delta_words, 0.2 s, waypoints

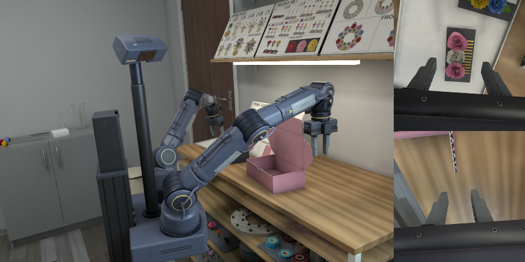R 425 398 1166, 0 100 0, 96 0 28, 35. L 91 509 1967, 16 98 13, 66 -1 -75, 69. Base. Camera 579, -2 24 97, 100 8 0

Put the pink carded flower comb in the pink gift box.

R right 0 L right 5 down 34 away 5 tipaway 0 B500501500
